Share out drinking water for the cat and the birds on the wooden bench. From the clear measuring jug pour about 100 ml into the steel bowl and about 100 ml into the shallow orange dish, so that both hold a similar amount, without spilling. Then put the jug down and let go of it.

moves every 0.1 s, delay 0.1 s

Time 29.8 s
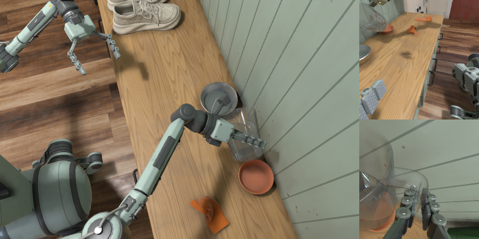C568 R557699307590541482523422442008e462661245 L435702379549546426423482439116e339721400

R512498457500502500500
R512499457500503500500
R512498457500503500500
R512498456500503500500
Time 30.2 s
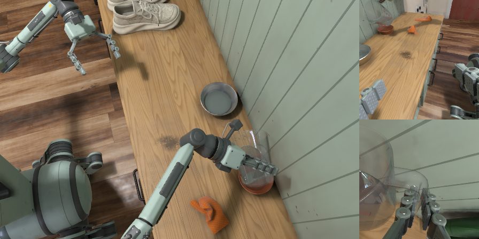C568 R563699288589540478521422441008e464660231 L435702379549546426423482439116e339721400

R512499457500503500500
R512502459
R511506461499502500500
R509511464e498502480
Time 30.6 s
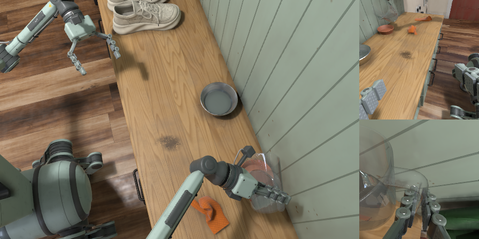C568 R569701268588540474519421442008e463660219 L435702379549546426423482439116e339721400

R508515469500502500500e498504484
R507516474e499507488
R505515481500501500500e500507493
R503510487
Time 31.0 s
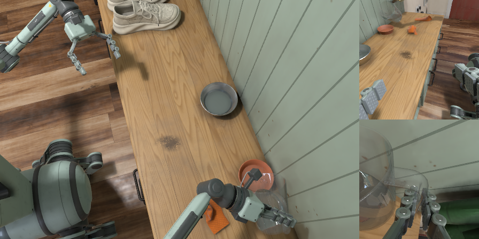C568 R572708258588539473518421442008e463663213 L435702379549546426423482439116e339721400

R502505493501501500500
R500502497
R499500500500500500500
hold
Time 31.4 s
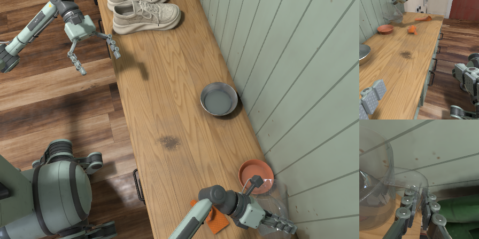C568 R573709256588539472517421442008e463664212 L435702379549546426423482439116e339720400

hold
hold
hold
hold
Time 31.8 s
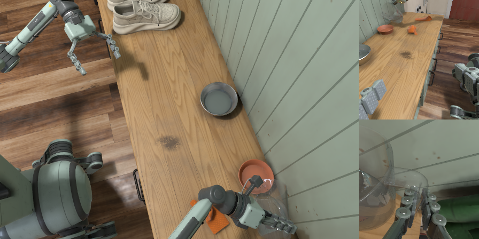C568 R573710256588539472517421442008e463664212 L435702379549546426423482439116e339720400

hold
R500498501
hold
hold
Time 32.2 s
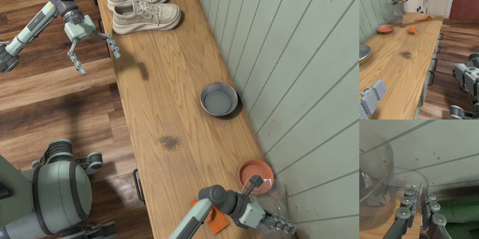C568 R573709256588539472517421442008e463664213 L435702379549546426423482439116e339720400

hold
hold
hold
hold
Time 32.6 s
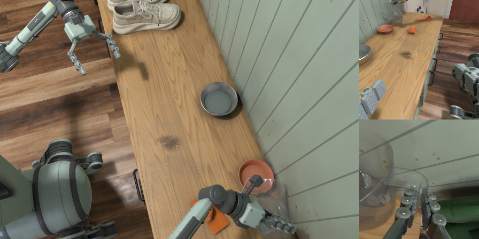C568 R573709256588539472517421442008e463664213 L435702379549546426423482439116e339720400

hold
hold
hold
hold
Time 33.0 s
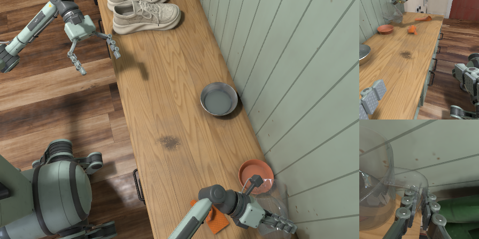C568 R573709256588539472517421442008e463664213 L435702379549546426423482439116e339720400

hold
hold
hold
hold
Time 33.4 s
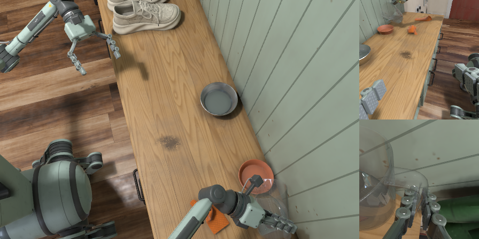C568 R573709256588539472517421442008e463664213 L435702379549546426423482439116e339720400

hold
hold
hold
hold
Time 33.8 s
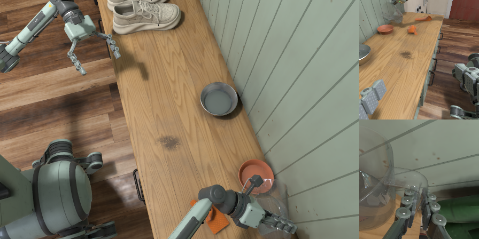C568 R573709256588539472517421442008e463664213 L435702379549546426423482439116e339720400

hold
hold
hold
hold
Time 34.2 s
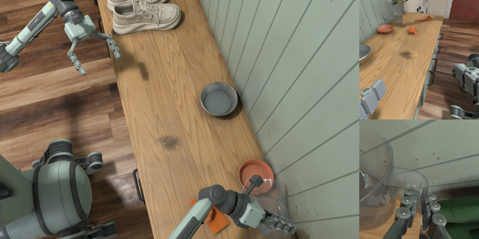C568 R573709256588539472517421442008e463664213 L435702379549546426423482439116e339720400

hold
hold
hold
hold
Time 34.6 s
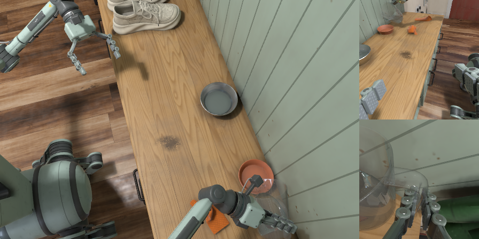C568 R573709256588539472517421442008e463664213 L435702379549546426423482439116e339720400

hold
hold
hold
hold
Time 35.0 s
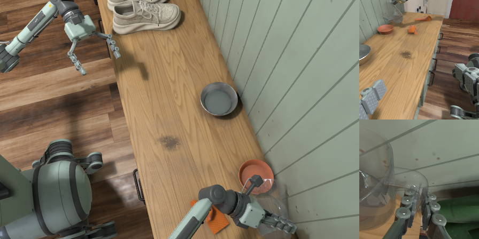C568 R573709256588539472517421442008e463664213 L435702379549546426423482439116e339720400

hold
hold
hold
hold
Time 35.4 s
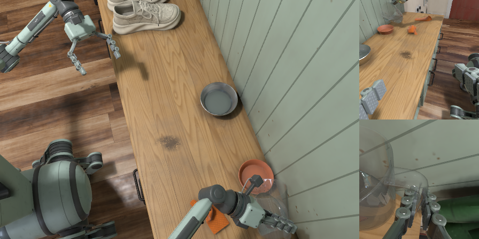C568 R573709256588539472517421442008e463664213 L435702379549546426423482439116e339720400

hold
hold
hold
hold
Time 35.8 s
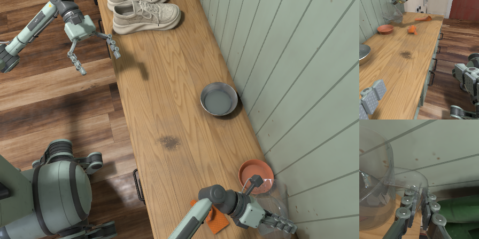C568 R573709256588539472517421442008e463664213 L435702379549546426423482439116e339720400

R499498503497500499500
R498496506494500498500
R497497508492500498500
R497497509491500497500
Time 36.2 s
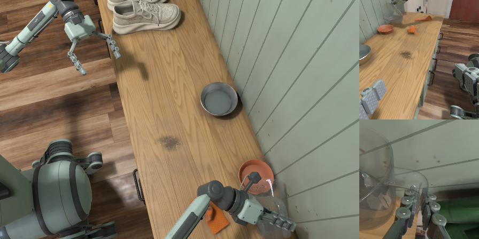C568 R572709258589534469515415449008e463664216 L435702379549546426423482439116e339720400

R497496511490500497500
R497494510490500497500
R497495508494500498500
R498497504497500499500
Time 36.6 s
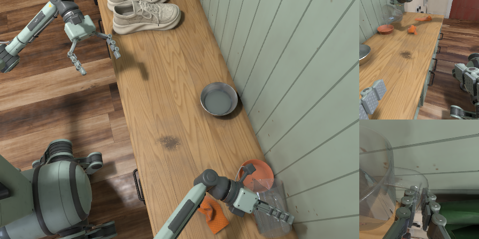C568 R571707262590526465511409461008e464664222 L435702379549546426423482439116e339720400

R499498502
R500498501499500500500
R500497501499500500500
R499497502499500500500
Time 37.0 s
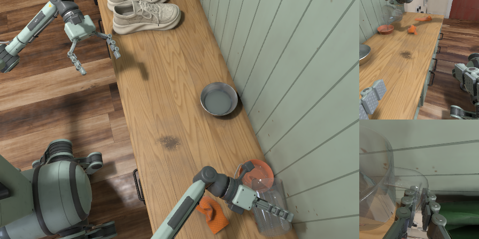C568 R571707263590525464511408463008e464664223 L435702379549546426423482439116e339720400

R499497502498500499500
R499497503498500499500
hold
R499497502499500500500e500494504
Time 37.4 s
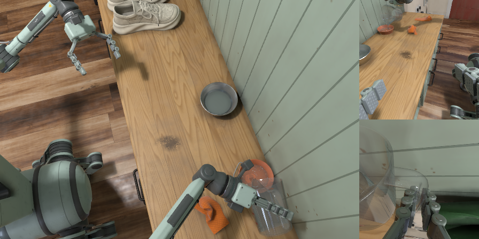C568 R570706264590523464510407466008e464664224 L435702379549546426423482439116e339720400

R499497502498500499500e500491507
R499496503498500499500e500493507
R500497502498500500500e500496505
R499496503498500500500
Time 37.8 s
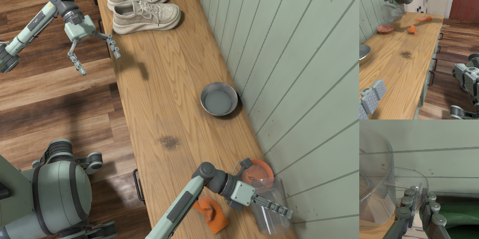C568 R570705265590521463509405469008e464661227 L435702379549546426423482439116e339721400

R499497503498500499500
hold
R500501497502500501500
R501504493505500502500
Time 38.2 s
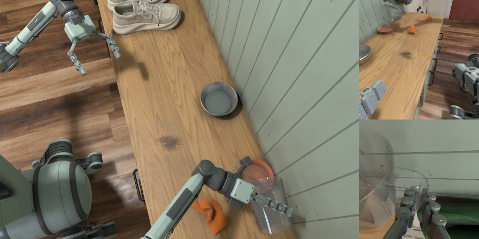C568 R570705265590521463509405469008e464661227 L435702379549546426423482439116e339721400

R503508489509500502500
R504510487512500503500
R504507487512500503500
R502502490510500503500
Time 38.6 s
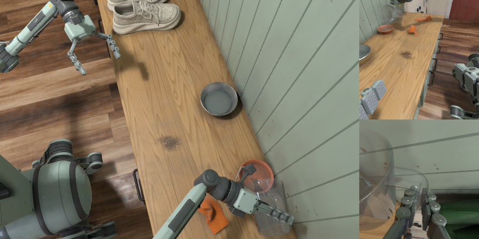C568 R572708260589530467513412454008e463662220 L435702379549546426423482439116e339721400

R501500493507500502500
R501499496504500501500
hold
R500499499501500500500
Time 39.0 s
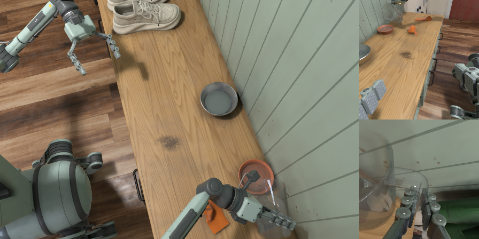C568 R572709258589534469515416448008e463662217 L435702379549546426423482439116e339721400

hold
hold
hold
hold
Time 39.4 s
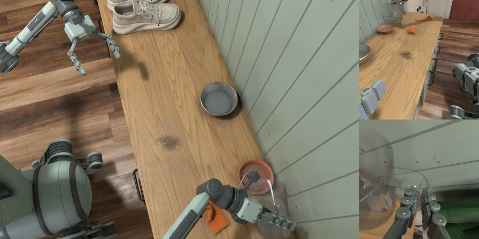C568 R572709258589535469515416448008e463662216 L435702379549546426423482439116e339721400

R499498500502500501500
R498496500503500501500
R496493500506500502500
R493491501509500503500
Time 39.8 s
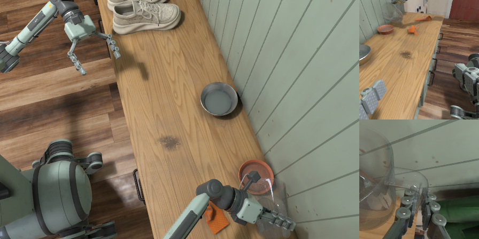C568 R571707258588539472517420442008e463660214 L435702379549546426423482439116e339721400

R491487500512499503500
R489487501514499504500
R482489505516499505500
R474492512516499505500
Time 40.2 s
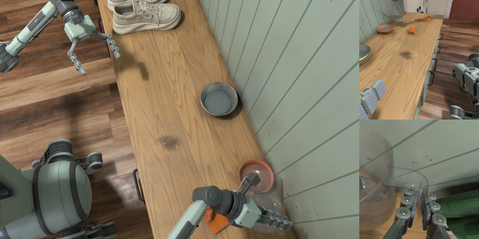C568 R564702259585550484523436427008e460657205 L435702379549546426423482439116e339721400

R466498519515499505500
R460503525515499505500e494497484
R457505528514498505500e496498489
R456506529513498505500e496501489
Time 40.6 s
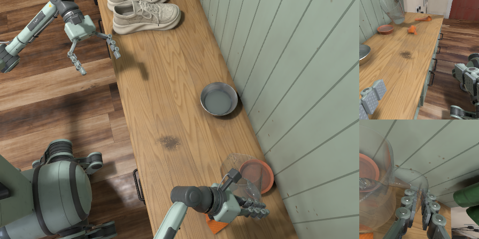C568 R548703269582557496529453417008e458656197 L435702379549546425423482439116e339721400

R456507528513498505500e497504491
R455508529513498505500e498504494
R455507529513498505500
R456507530513498506500
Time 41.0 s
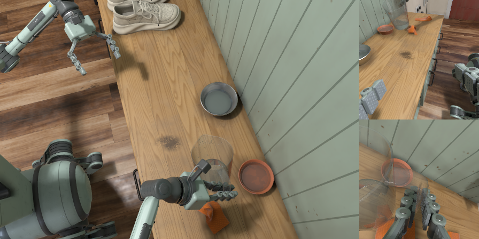C568 R526706283577563513535475410008e457658194 L435702379549546426423482439116e339721400

R456507530513498506500
R455507529513498505500
R456508529513498505500e502508503
R458510528512498505500e503508505
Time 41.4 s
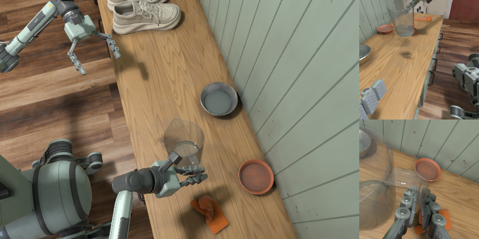C568 R509709294572564525539492408008e457662194 L435702379549546426423482439116e339720400

R466518522510498504500e502513505
R477528515507498503500e502519503
R488534508504499502500e501520503
R496531503
